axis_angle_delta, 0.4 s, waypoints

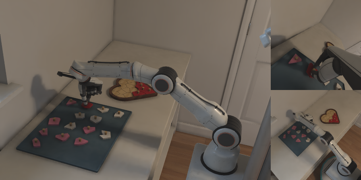R 803 -138 831, 0 1 -100, 4 -100 -1, 0, tips 21 51 177, 23 82 178, 9 63 97, -14 57 86, -30 57 78. Base. Camera 157 1191 1775, 24 -83 -50, -95 -31 7

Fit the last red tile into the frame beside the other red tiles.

position: 0.1 0.0 2.9; rotation: 0.50 0.85 -0.17 0.1; thumb: 0.1 0.7 -0.2; index: 0.1 -0.6 -0.2; middle: 0.0 0.0 -0.5; ring: 0.0 0.1 -0.4; little: 0.0 0.1 -0.4
base: 0.0 0.0 0.0
